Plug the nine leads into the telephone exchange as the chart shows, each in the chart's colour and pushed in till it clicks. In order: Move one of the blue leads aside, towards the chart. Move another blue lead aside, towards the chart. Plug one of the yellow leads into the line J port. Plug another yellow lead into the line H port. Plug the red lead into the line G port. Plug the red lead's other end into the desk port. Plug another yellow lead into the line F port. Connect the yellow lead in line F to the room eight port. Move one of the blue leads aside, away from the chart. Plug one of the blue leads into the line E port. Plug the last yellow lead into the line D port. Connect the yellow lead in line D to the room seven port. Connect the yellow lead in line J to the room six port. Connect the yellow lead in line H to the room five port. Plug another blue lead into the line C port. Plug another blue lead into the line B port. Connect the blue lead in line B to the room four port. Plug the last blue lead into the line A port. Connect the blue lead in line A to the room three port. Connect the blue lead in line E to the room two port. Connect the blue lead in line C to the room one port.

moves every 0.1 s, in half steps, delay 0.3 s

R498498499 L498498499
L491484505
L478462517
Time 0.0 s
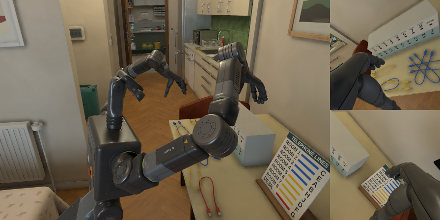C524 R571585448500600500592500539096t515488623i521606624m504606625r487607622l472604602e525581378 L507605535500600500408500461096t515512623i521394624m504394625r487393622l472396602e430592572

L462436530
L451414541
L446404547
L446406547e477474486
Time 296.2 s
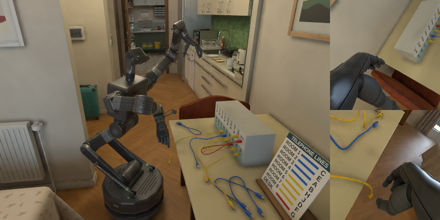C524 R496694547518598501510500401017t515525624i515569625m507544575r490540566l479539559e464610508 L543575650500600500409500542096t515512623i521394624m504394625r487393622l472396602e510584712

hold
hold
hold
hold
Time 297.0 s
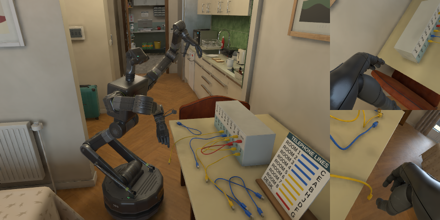C524 R496694547518598501510500401017t515525624i515569625m507544575r490540566l479539559e464610508 L543575650500600500409500542096t515512623i521394624m504394625r487393622l472396602e510584712

R490516487509484495500e464522463
R487524478511476491500e437548440
R485528474513470490500e412564429
R484530472513468487500e391568430
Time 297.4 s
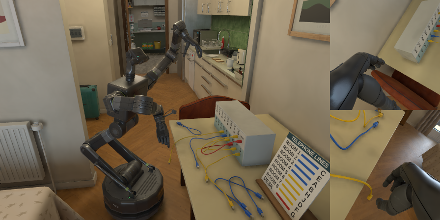C524 R496695547518598503512500401017t515525624i515569625m507544575r490540566l479539559e463610507 L543575650500600500409500542096t515512623i521394624m504394625r487393622l472396602e510584712

R483532475513466487500e382566442
R487532478513466487500e377558454
R491530480513466487500e378548467
R493532481514466489500e391532481
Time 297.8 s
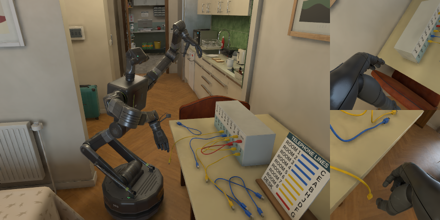C524 R493701542523596516533508406017t515525624i515569625m507544575r490540566l479539559e445622493 L543575650500600500409500542096t515512623i521394624m504394625r487393622l472396602e510584712

R499532482514468489500e412514489
R502532485516468488500e428510496
R505532488516466488500e437516500
R505532488514468489500
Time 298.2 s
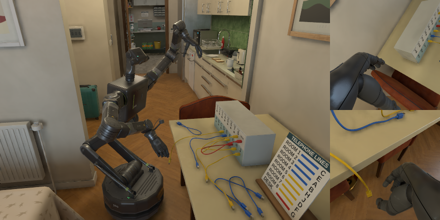C524 R491708539524592532556513418017t515525624i515569625m507544575r490540566l479539559e421633486 L543575650500600500409500542096t515512623i521394624m504394625r487393622l472396602e510584712

R505528488512470488500
R504522491511476491500
R504514495509486495500
R503504498503494498500
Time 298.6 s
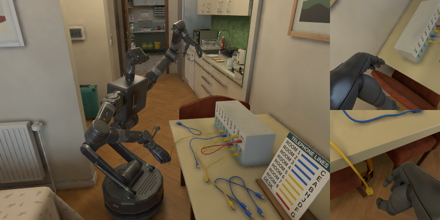C524 R492715536522585547575516436017t515525624i515569625m507544575r490540566l479539559e408635485 L542575650500600500409500542096t515512623i521394624m504394625r487393622l472396602e510584712

R500500500
hold
hold
hold
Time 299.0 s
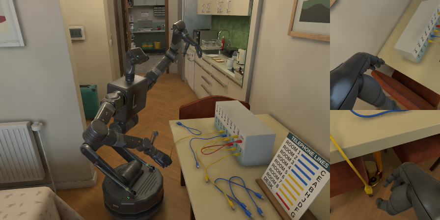C524 R493719535519582555583516447017t515525624i515569625m507544575r490540566l479539559e406636485 L543575650500600500409500542096t515512623i521394624m504394625r487393622l472396602e510584712

hold
R499498503
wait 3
R505502509499494498500t500502500i500499500
R512508516499490498500t501508499i501493499m500500498r500500499l500500499
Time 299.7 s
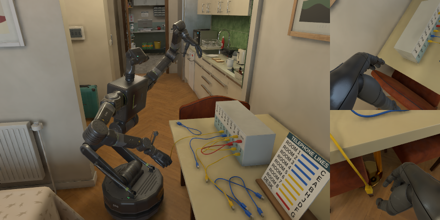C524 R493719535519582554583516447017t515525624i515569625m507544575r490540566l479539559e406636485 L543575650500600500409500542096t515512623i521394624m504394625r487393622l472396602e510584712

R517512520500490500500t500502500i500498500m500500499r500501500l500500501
R517510525500490500500t501508498i501492498m500500498r500500498l500500499
R515508526500492500500t500496501i500503501m500500501r500500501l500500501
R512504523t500498501i500501501
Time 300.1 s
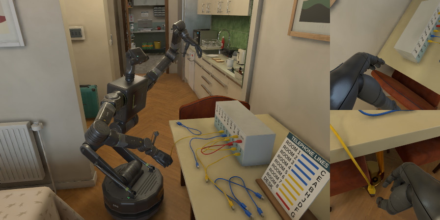C524 R495720538516582555586515452010t516530624i515565625m507544573r490540566l478539559e411637485 L542575650500600500409500542096t515512623i521394624m504394625r487393622l472396602e510584712

R508500518t499500500i500500501r500500501l501500500
R504500511t499500500i499500500l501500500
R500500504
hold
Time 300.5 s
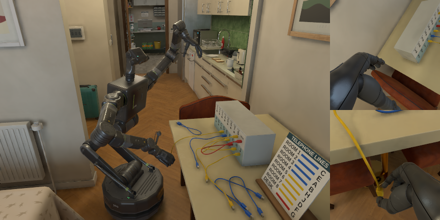C524 R498722543514582556588516455011t515528624i516565625m507543574r490540566l478539560e416639486 L543575650500600500409500542096t515512623i521394624m504394625r487393622l472396602e510584712

Rt500499500
R500496500t500502500i500498500
Rt500505500i500495500
hold
Rt500504500i500495500
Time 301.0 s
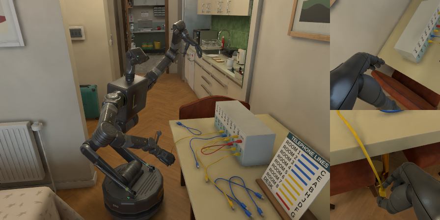C524 R498722544514582556588515455011t515528624i515566625m507544574r490540566l479539559e416639486 L543575650500600500409500542096t515512623i521394624m504394625r487393622l472396602e510584712

Rt500504500i500495500
Rt500504500i501495500
Rt501500500i500498500
Rt501509497i502490496m500500499r500500499l500500499
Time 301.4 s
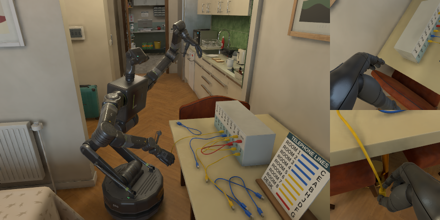C524 R498722544514582556588515455004t515533624i515561625m507544574r490540566l479539559e416639486 L543575650500600500409500542096t515512623i521394624m504394625r487393622l472396602e510584712

Rt502519493i503481492m500500497r500500497l500500497
Rt503527489i505475488
Ri504477489m500500497r500500497l501500497
Ri505476489m500500497r500500497l501501498
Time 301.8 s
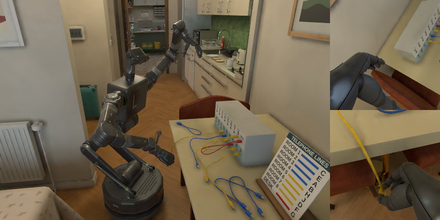C524 R498722544514582556588515455002t515534624i516558626m507544574r490540566l479539559e416639486 L543575650500600500409500542096t515512623i521394624m504394625r487393622l472396602e510584712

Rm500500497l501501498
Rm500500497r500500497l500500498
hold
R497496499497498499500t503526488i505474487m500500497r500501497l500500498
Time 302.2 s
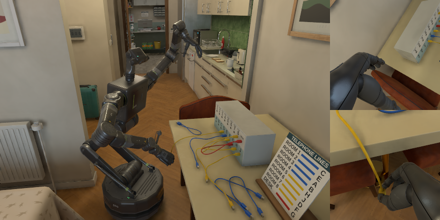C524 R498722544514582556588515455000t516536624i517557625m507544570r490540562l479539556e416639486 L543575650500600500409500542096t515512623i521394624m504394625r487393622l472396602e510584712

R495482496487498505500t503527488m500500497l500501498
R491462489474498511500i505473487m500500497r500501498
R486444485461498516500m500500497r500501498l500501499e515454498
R484432481451496520500m500501498l500501499e522458501
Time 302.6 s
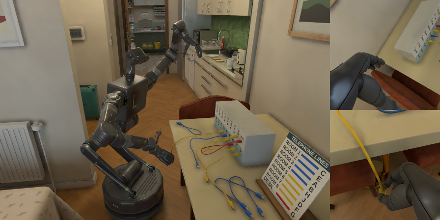C524 R498722543514582555588515455000t515536624i516557625m507544567r490540559l479540553e416639486 L543575650500600500409500542096t515512623i521394624m504394625r487393622l472396602e510584712

R487426482446494523500t503527487i505473486r499501499e540460504
R493424481444494524500e563450512
R501426483446496523500
R510424485446496523500t503527488r500501499
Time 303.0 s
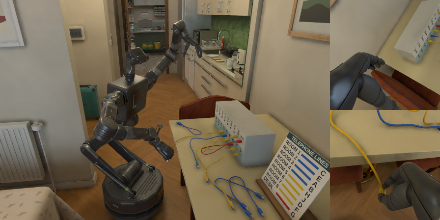C524 R495710538502596527587511453000t515536624i517557625m507545563r490542557l478541551e422628486 L543575650500600500409500542096t515512623i521394624m504394625r487393622l472396602e510584712

R515424486444496524500
R523424488443496522500
R533426492445496521500e602428570
R544426495446496523500e595422581
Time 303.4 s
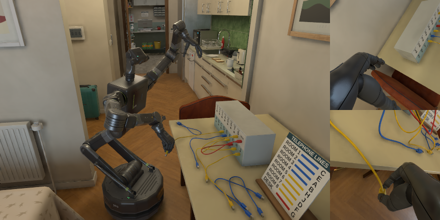C524 R495694533485598487587507452000t515536624i516557625m507545563r490542556l478542551e439616491 L543575650500600500409500542096t515512623i521394624m504394625r487393622l472396602e510584712

R554426496452492521500e577434580
R559424498461486521500e553450566
R558422496473480521500e525454546
R556422492485474523500e502458527
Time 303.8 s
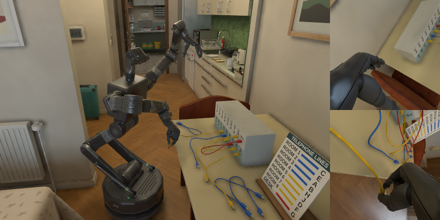C524 R501680530473585454588502453000t515536624i516557625m507545563r490543556l478542551e455604503 L543575650500600500409500542096t515512623i521394624m504394625r487393622l472396602e510584712

R553432492495466524500
R551446493500458528500e485488495
R546464491502454531500e487504487
R542478492503454533500e492504491
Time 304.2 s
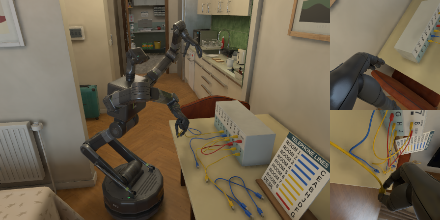C524 R514663528469568434593508464000t515536624i516557625m507545563r490543556l478542551e461594513 L543575650500600500409500542096t515512623i521394624m504394625r487393622l472396602e510584712

R537488492502452534500e495500496
R534492494499452533500
R531496493496452533500
R532500495494452534500
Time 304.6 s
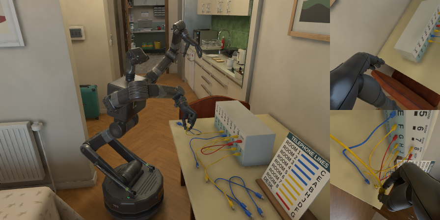C524 R525655526476563426595530495000t515536624i516557625m507545563r490543556l478542551e459592512 L543575650500600500409500542096t515512623i521394624m504394625r487393622l472396602e510584712

R532502495490452534500
R531500493486452531500
R529500494485452530500
R529502494482452529500
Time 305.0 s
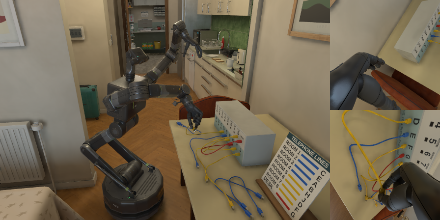C524 R533654525489556418581553526000t515536624i516557625m507545563r490543556l478542551e460594512 L543575650500600500409500542096t515512623i521394624m504394625r487393622l472396602e510584712

R529502494480452526500e517500518
R529502494477452523500
R528502493474452522500
R529502494473452521500
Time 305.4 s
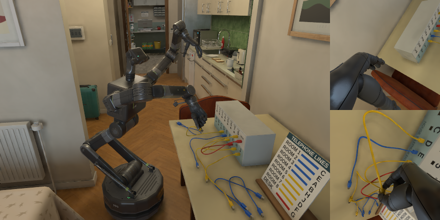C524 R541654524507546412554573542000t515536624i516557625m507545563r490543556l478542551e464596515 L543575650500600500409500542096t515512623i521394624m504394625r487393622l472396602e510584712

R529504494472454519500
R529506494470454516500
R534506494468452512500
R536506495467452510500e510504508
